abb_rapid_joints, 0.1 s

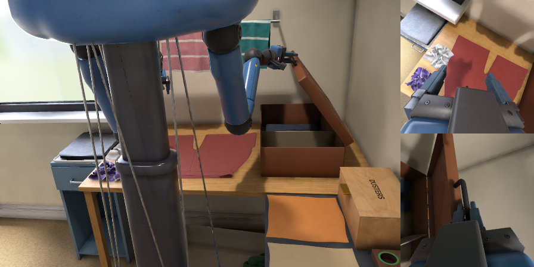R joints 12 17 116 -45 -63 -51, 609 -467 1210, 62 -77 -15, 0 -20 98, 16. L joints -23 10 136 -27 -114 25, 491 145 1105, 57 21 -80, 34 -94 0, 94. Torso joints 728. Base. Camera -977 -334 1516, 91 18 -38, 16 -98 -8
T_ROB_R: MoveAbsJ [11.5,17.0,116.0,-45.2,-63.3,-51.3], vmax, fine, tool0;
T_ROB_R: g_MoveTo 16.5;
T_ROB_L: MoveAbsJ [-22.7,9.9,136.2,-26.8,-114.4,24.7], vmax, fine, tool0;
T_ROB_L: g_MoveTo 94.0;
Set_torso [727.8];
Set_base [0.0,0.0,0.0];

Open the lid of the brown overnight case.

T_ROB_R: MoveAbsJ [12.6,17.3,115.9,-44.1,-63.0,-52.0], vmax, fine, tool0;
T_ROB_R: g_MoveTo 14.6;
T_ROB_L: MoveAbsJ [-22.9,10.0,136.1,-27.0,-114.4,24.7], vmax, fine, tool0;
Set_base [-0.1,0.1,0.0];
